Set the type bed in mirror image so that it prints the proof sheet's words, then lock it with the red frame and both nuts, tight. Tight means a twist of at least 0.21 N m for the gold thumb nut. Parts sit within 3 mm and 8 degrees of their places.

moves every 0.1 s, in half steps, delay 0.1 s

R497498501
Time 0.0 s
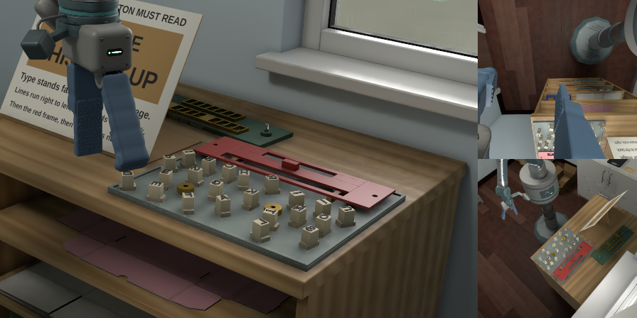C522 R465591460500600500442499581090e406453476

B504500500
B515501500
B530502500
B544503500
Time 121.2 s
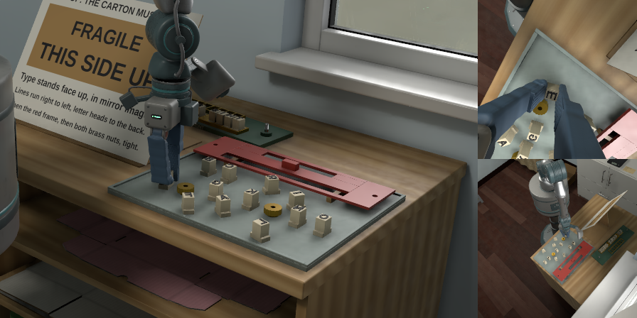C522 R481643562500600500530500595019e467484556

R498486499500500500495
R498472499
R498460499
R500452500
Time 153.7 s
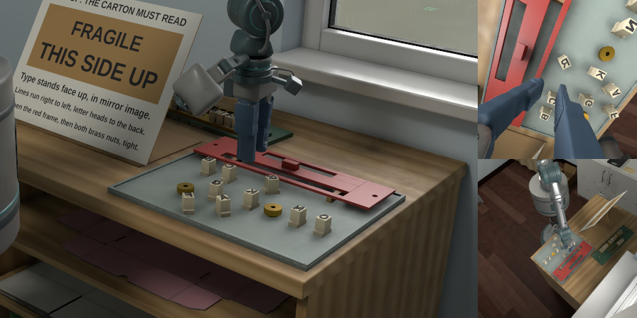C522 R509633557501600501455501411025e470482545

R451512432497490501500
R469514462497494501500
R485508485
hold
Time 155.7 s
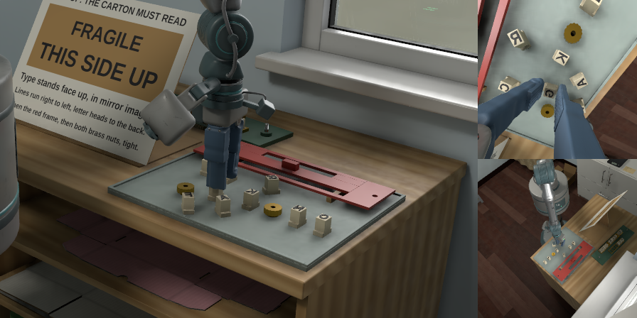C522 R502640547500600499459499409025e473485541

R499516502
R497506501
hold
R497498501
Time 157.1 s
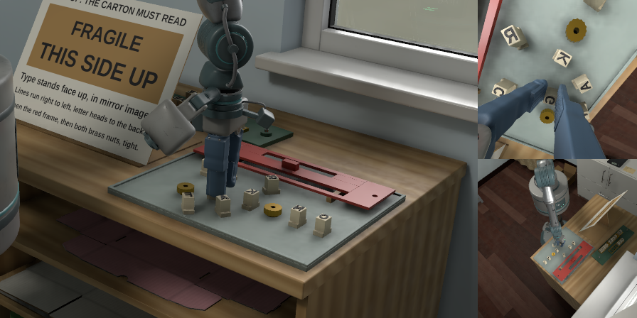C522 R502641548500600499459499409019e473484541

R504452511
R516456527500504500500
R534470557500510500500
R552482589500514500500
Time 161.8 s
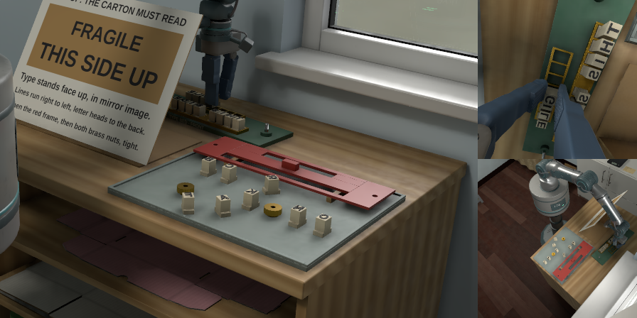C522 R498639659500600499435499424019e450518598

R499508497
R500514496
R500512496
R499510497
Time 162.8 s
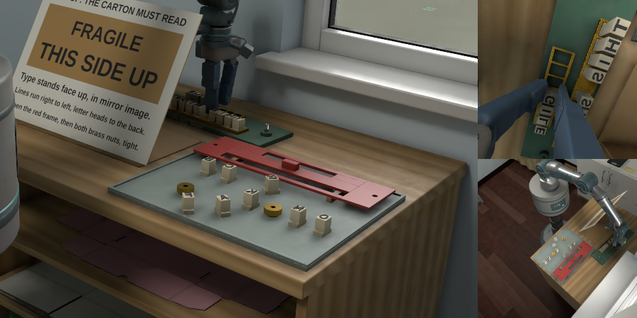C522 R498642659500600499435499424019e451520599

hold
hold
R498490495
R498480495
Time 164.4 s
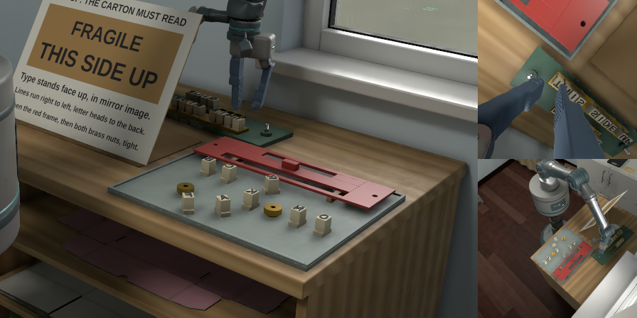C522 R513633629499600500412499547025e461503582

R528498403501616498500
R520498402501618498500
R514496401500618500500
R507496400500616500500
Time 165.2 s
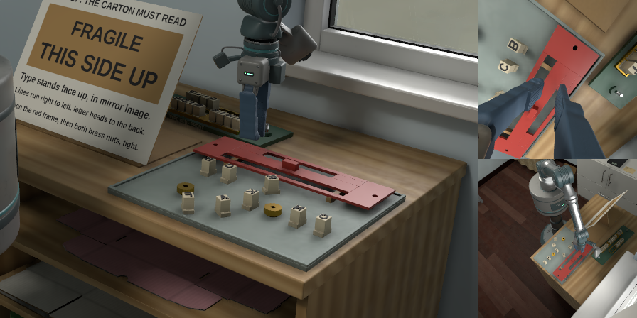C522 R518633589500600501553499585025e468490562

R486498395498616499500
R483498396498616499500
R480498397498616499500
R478498396499616502500
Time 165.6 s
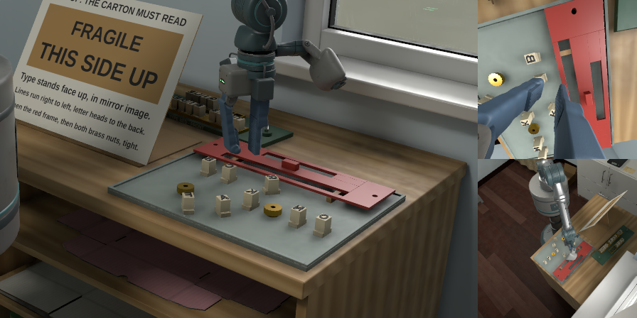C522 R515633569501600501598499519025e470485551

R476498397499616502500
R476498397497618501500
R476498397497616501500
R477500400497612501500
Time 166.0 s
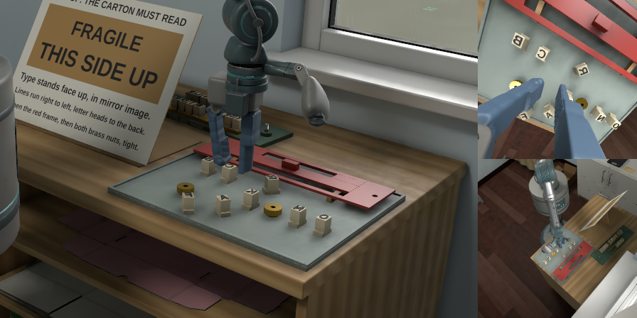C522 R510633545500600501575500434025e471481539

R479506414498596499500
R484512438498570499500
R490514465498542499500
R493508486499518502500
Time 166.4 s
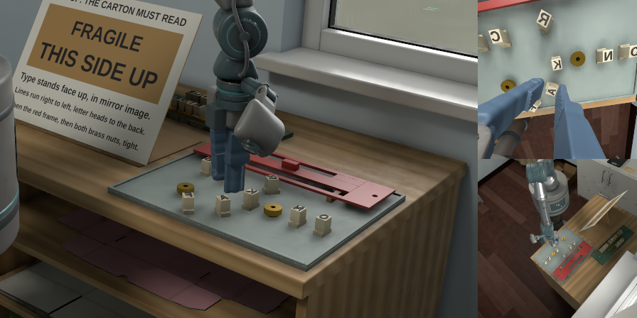C522 R508635534501600500538500408025e473481530

hold
hold
hold
hold
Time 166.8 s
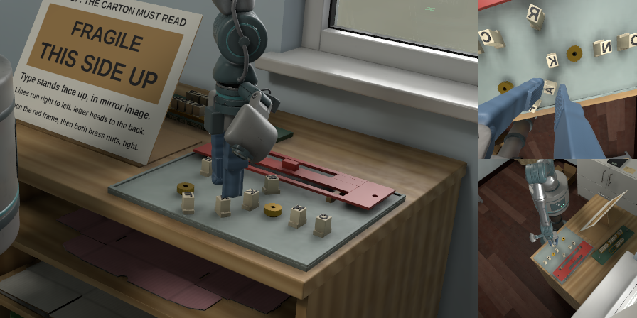C522 R507635534500600500538500408025e473482530

hold
R497498503
hold
hold
hold
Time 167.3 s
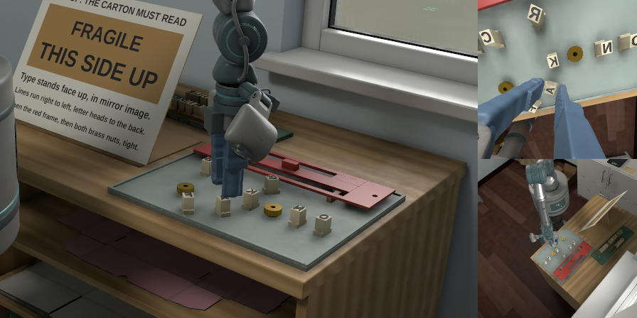C522 R507635534500600500538500408025e473482530

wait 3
R497502501
R499510502
R498524504
R498532504
R497528503
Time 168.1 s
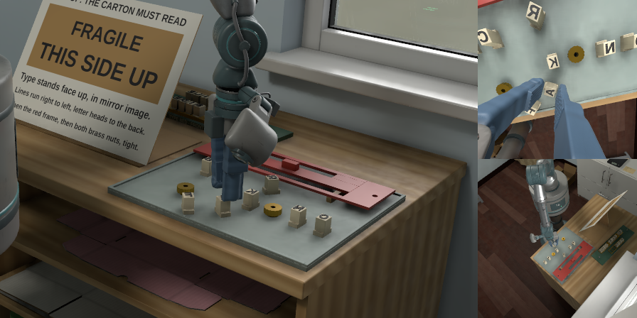C522 R507640535500600500538500408025e475485531

R497518501
R497506501499498497500
hold
hold
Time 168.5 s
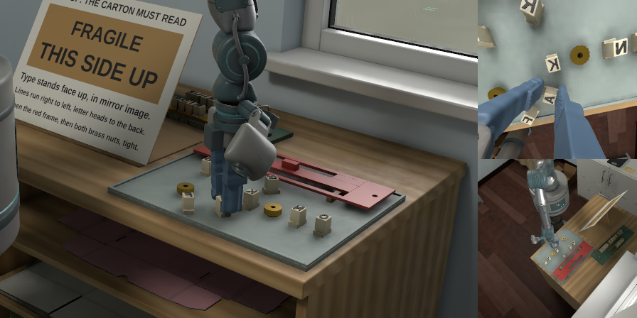C522 R507643535501600499539499408025e477487531

hold
R497498501500500500489
hold
hold
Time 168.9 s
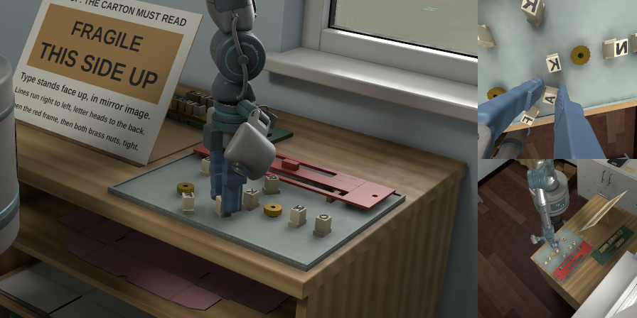C522 R507643535501600499539499408019e477487532

hold
R498494499
R498484499
R496472500
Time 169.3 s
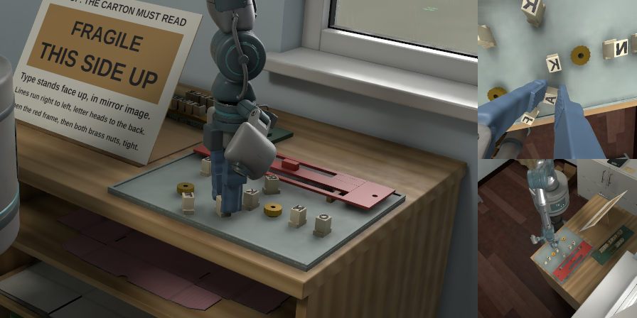C522 R507641535500600499539499408019e476487531

R496460500
R498452504500498500500
R502454516500484500500
R505462533500464500500
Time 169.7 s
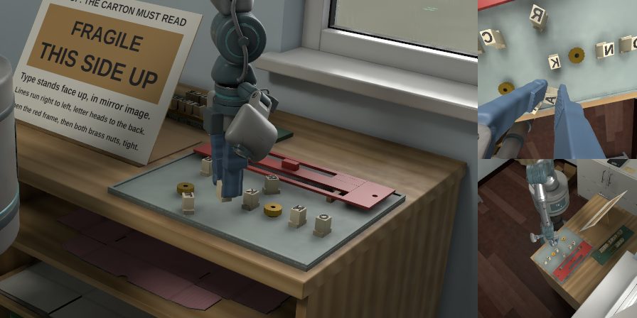C522 R507634536501600500543499410019e472480531

R511476560500432500500
R516488582499406502500
R518496596500390500500
R519498600500386500500
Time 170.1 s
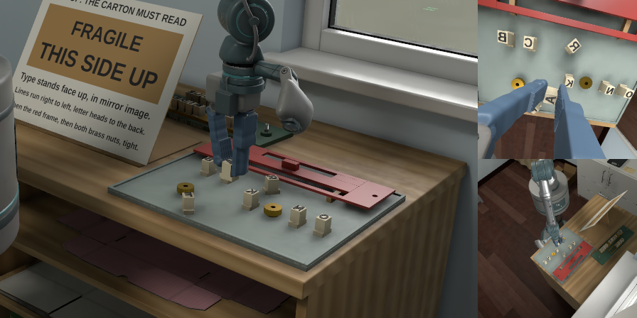C522 R511631550500600499586499449019e470480541

R517496600503384499500
R517496600502384501500
R515498599503384499500
R514498601503384499500
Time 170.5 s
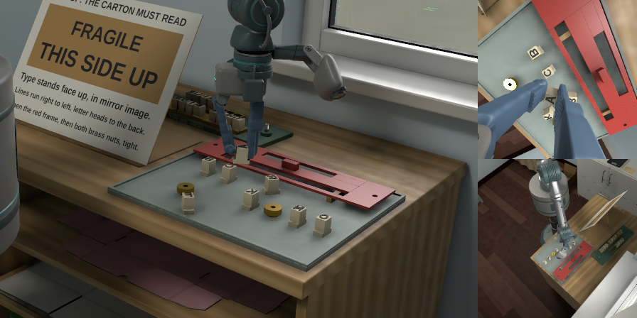C522 R515631573500600500593500537019e469484552

R512496600503384499500
R512496600500384500500
R511496599500384500500
R506498599502384501500
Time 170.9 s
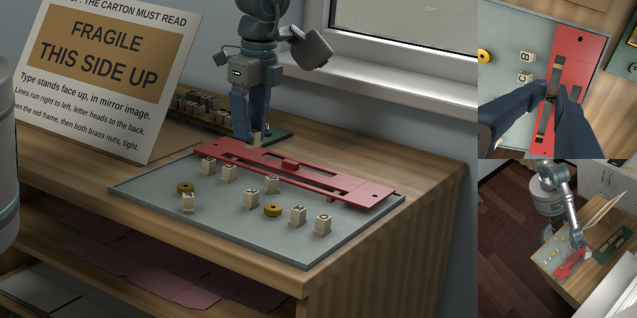C522 R518631590500600499546501589019e467490563

R502496597502384501500
R497498595502384501500
R492498595502384501500
R488498595502384501500
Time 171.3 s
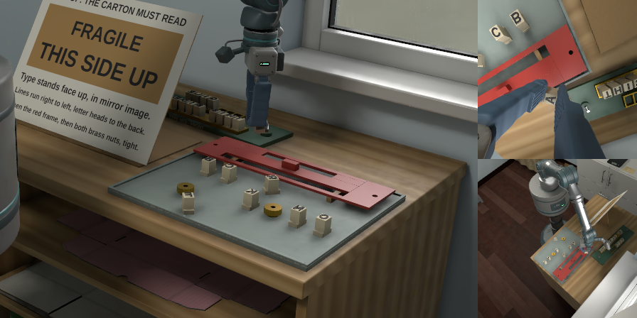C522 R518631610500600500467500594019e465496573

R483496593502384501500
R479496591502384501500
R471498590500384500500
R467496588500384500500
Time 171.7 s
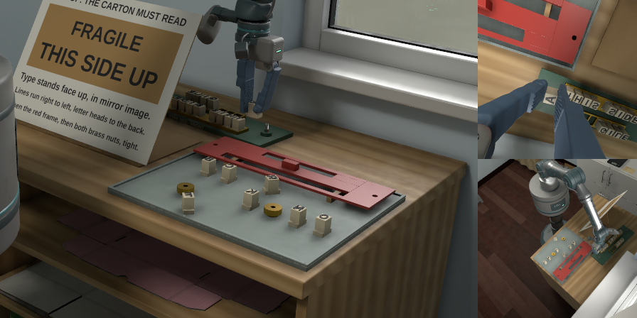C522 R514631629499600500408500540019e461502582

R462498586500384500500
R460496585500384500500
R455500581500386500500
R458502575500392500500
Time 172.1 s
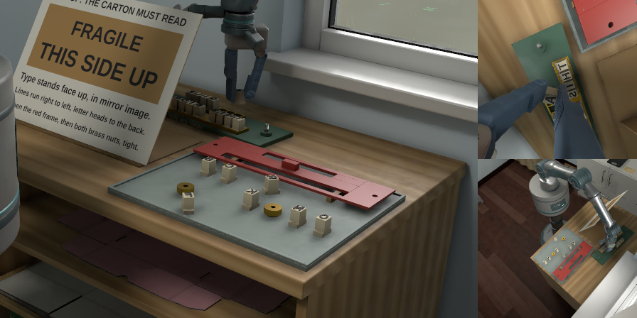C522 R507631647500600499408500461019e455508591

R466510557500416500500
R477516538500442500500
R488526517502472501500
R496530505502490501500
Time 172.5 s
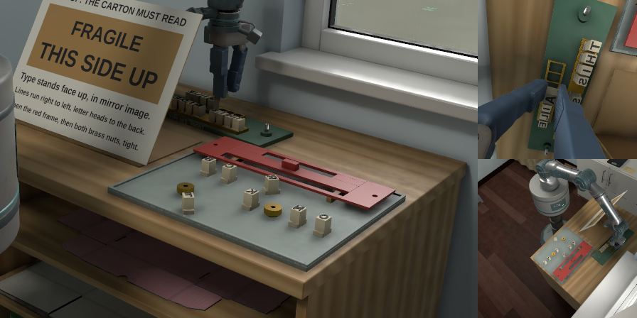C522 R501636656500600499434499425019e452514596

R499526497
R501514498
R499504497
hold
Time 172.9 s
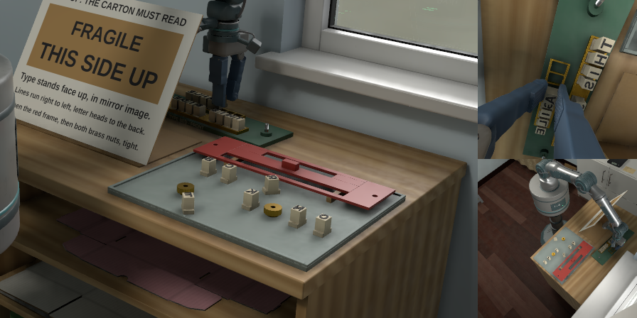C522 R502639656500600499434499425019e453517596

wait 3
R501496494
hold
R501496494
hold
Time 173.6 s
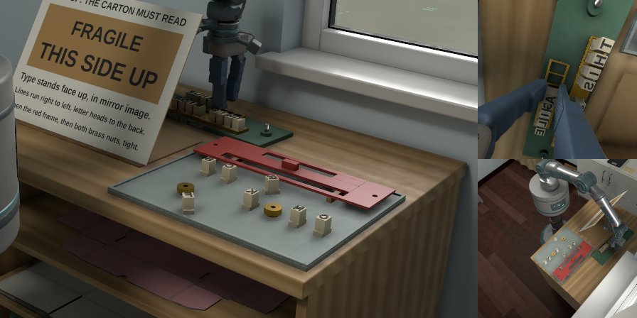C522 R502639656500600500434499425019e453517596

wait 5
R499500497
R500504496500498500500
R500510496
R500512496
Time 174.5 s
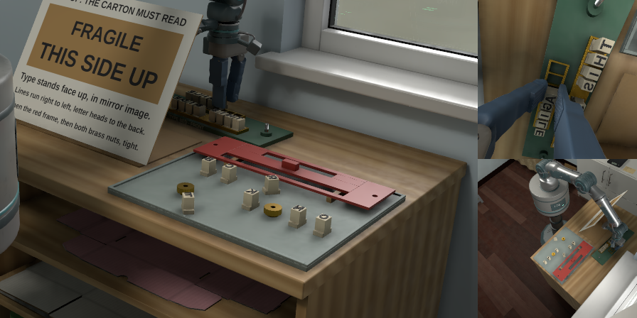C522 R502640655499600499435499424019e453518596

R499512497
R499506497
R499502497
hold
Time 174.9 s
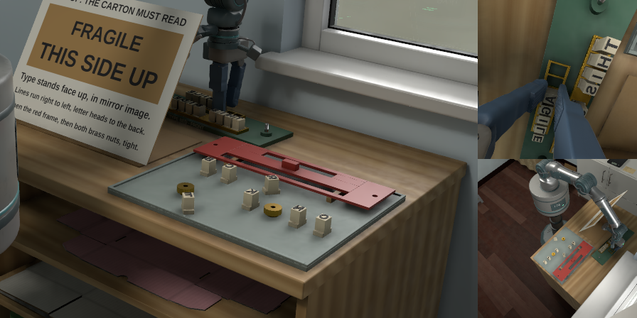C522 R502642655500600499435499424019e453520597

hold
R499498497500500500510
R499498497500500500506
hold
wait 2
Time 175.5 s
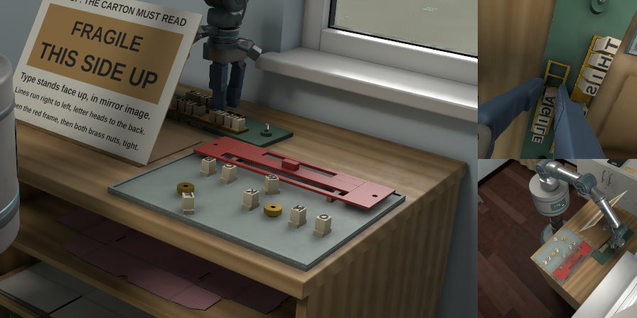C522 R502642655499600499435499424025e453520597

hold
R500492496
R498482495
R498470495
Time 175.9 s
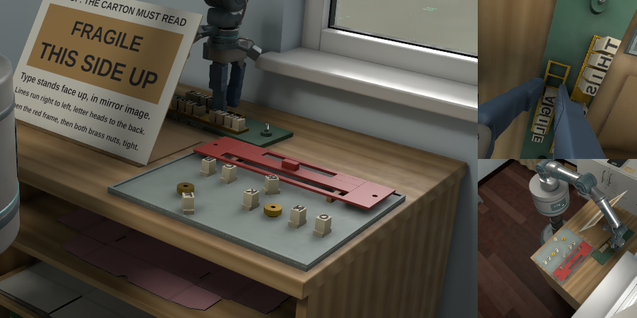C522 R502641655499600499435499424025e453519596

R497460497
R506458492500504500500
R522464479500510500500
R550474461500522500500
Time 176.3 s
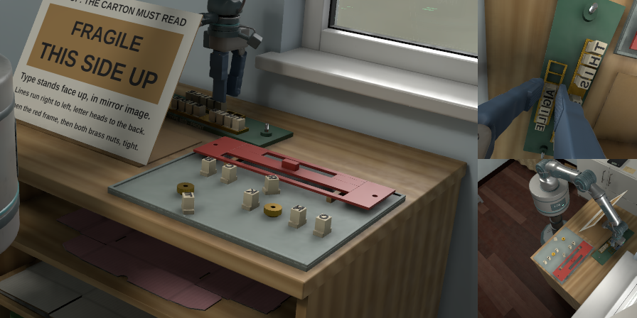C522 R503634654500600499433499426025e453513595

R578486443500534500500
R596492427500540500500
R601496416500542500500
R596496407501542498500
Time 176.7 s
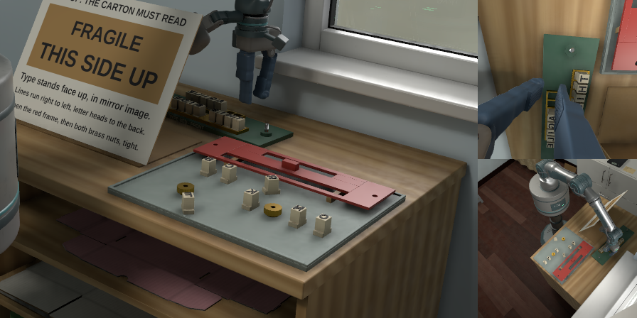C522 R523633639499600499414499449025e462515587

R588496397501540498500
R573496386500534500500
R555498378500528500500
R531498372501522498500
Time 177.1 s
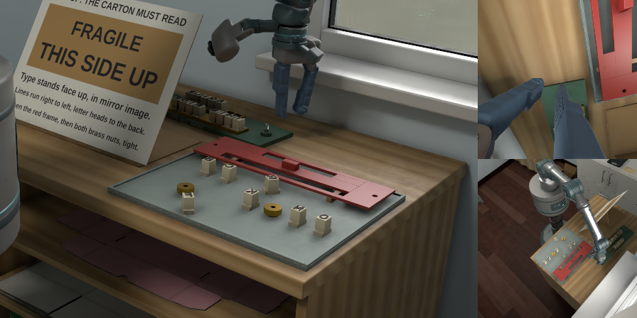C522 R537633616499600500405499470025e471513575

R509498366499516497500
R490496366498510499500
R476496367
R465498368499504502500
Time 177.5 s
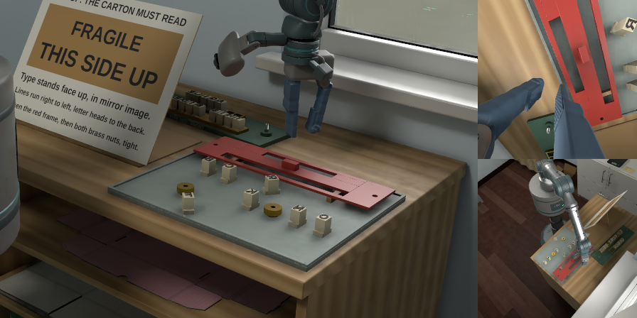C522 R535632589500600500403500476025e474501562

R458498369
R453500374
R453500380
R458506398
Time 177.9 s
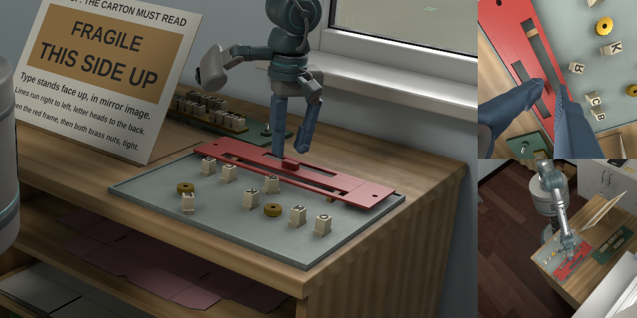C522 R527633567500600501403500477025e474490549

R468512424
R480514456
hold
hold
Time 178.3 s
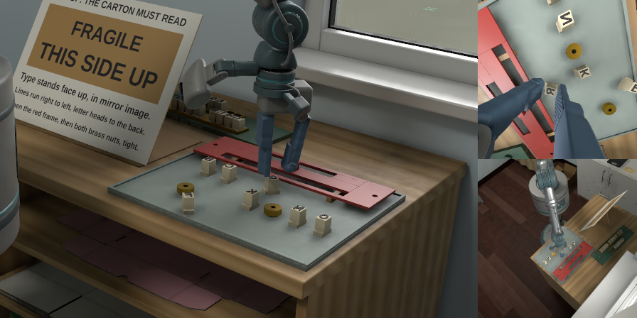C522 R523635556499600500403499477025e475489543

hold
hold
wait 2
R497498503
hold
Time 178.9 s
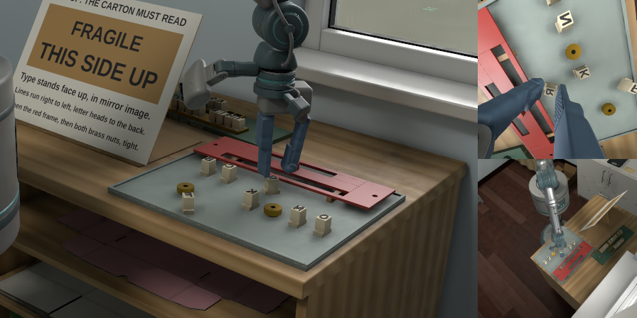C522 R523635556499600500403499477025e475489543

hold
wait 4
R497504503500496500500
R497512503500492500500
R497524503500492500500
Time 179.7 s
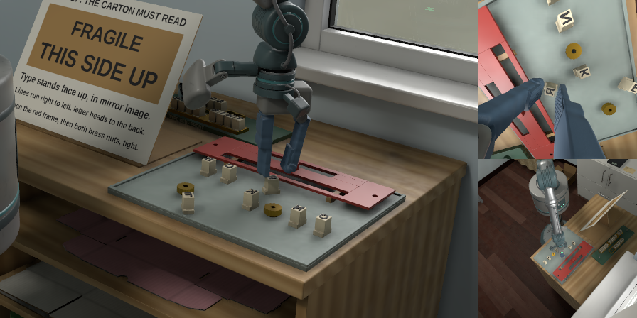C522 R523636557499600500403499476025e476490544

R497534501
R497530501
R499518502
R499504502
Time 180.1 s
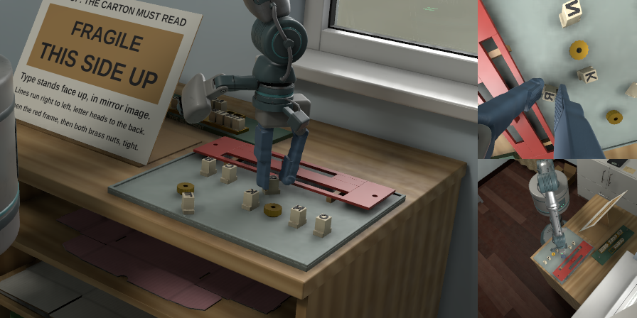C522 R523642557499600500404499473025e478495545

hold
R498498499
R498498499
hold
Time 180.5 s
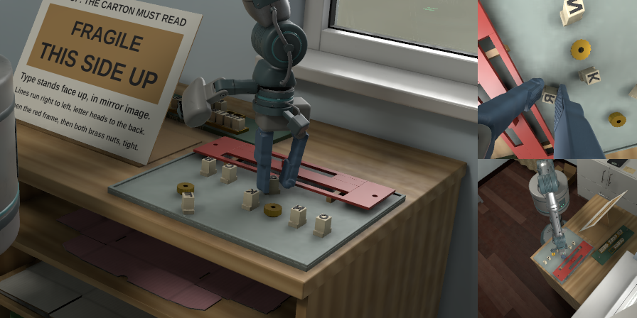C522 R523643557499600500404499473025e478495545

R497498501501500498489
hold
hold
hold
hold
